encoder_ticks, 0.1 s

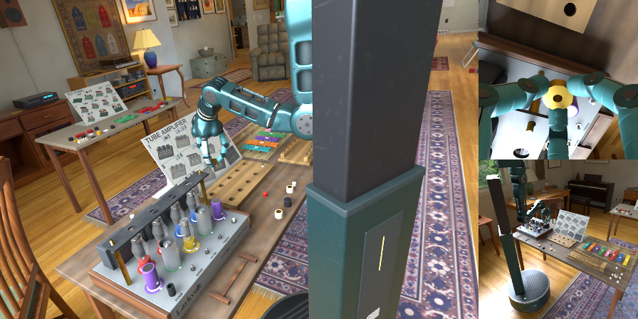R joints -36 -10 123 -12 -75 -164, 333 157 215, 1 -1 -100, -94 -33 0, 20, tips 0 -18 152, 15 9 152, -17 10 152. Torso joints 842. Base. Camera -458 447 627, 80 -39 -45, -49 -86 -12
1634,1934,3449,1912,1196,183,20,0,-18,152,15,9,152,-17,10,152,842,0,0,2048

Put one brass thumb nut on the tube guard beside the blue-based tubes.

1555,1975,3453,1921,1151,177,6,0,-3,145,-4,-2,141,3,-2,141,842,0,0,2048
